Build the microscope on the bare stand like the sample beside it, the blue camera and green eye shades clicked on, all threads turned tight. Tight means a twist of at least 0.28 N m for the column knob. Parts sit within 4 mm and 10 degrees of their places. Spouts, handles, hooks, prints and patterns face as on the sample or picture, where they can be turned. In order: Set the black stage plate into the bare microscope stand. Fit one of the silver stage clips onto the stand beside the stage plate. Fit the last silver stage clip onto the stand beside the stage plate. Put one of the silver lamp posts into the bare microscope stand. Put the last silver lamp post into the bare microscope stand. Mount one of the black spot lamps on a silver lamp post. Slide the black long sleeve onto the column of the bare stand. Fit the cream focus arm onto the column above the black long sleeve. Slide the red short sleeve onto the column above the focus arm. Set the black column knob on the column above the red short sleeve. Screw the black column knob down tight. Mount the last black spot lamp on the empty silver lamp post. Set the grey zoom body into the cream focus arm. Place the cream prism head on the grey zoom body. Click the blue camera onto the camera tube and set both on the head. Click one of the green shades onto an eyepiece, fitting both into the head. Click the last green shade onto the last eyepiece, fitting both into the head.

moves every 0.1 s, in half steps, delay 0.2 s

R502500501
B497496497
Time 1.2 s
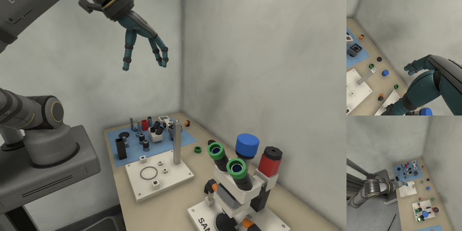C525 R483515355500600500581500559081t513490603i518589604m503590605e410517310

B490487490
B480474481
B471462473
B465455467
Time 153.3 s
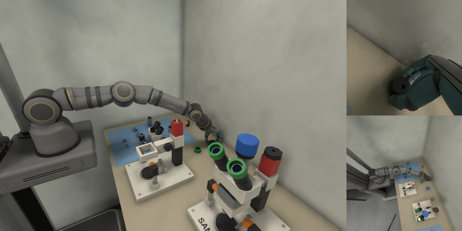C525 R549622424500600500598500521034t512517604i518563605m503563605e451550403

R498414496500490500500
R488394489500482500500e484416501
R475384476500476500500
R456382462500472500500
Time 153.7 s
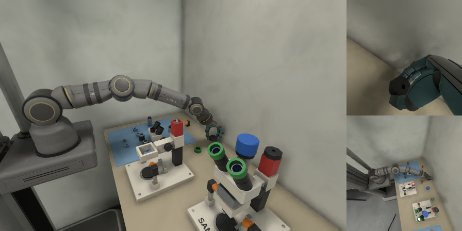C525 R549610423500600500597500526034t512517604i518563605m503563605e450541404

R438390449500468500500
R427400438499468502500t502516497m501495499
R420406433499468502500t502518496i500488498m501494499
R417410430499468502500t502520495i500487497m501493498
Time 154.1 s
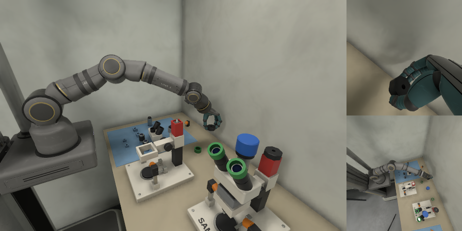C525 R540591415500600500590500543033t513517604i518563605m503563605e444521400

R417412427500468503500
R417412427500468503500i499487497
R417412427500468503500
R417412427500468500500
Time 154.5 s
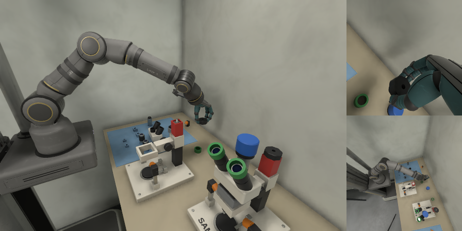C525 R527576404500600500581500558033t513517604i518562605m504563605e435505391

R418414426500468500500
R418414426499466502500
R418422426500466503500
R425450434500466503500
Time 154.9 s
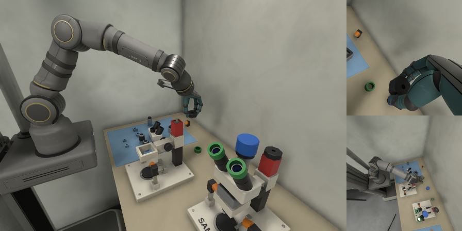C525 R515564394501600500571499570033t513517604i518562605m504563605e424496384

R438484443500468503500
R459516462499474502500
R480532480499482502500
R493528492t502514497i499491498m500496499
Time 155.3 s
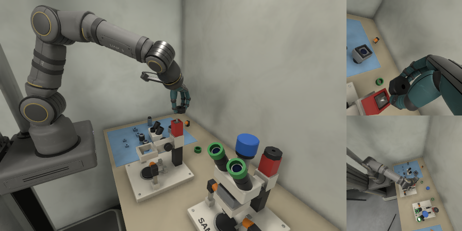C525 R504560384500600500557500582033t513517604i518562605m504563605e418492379

hold
hold
hold
hold
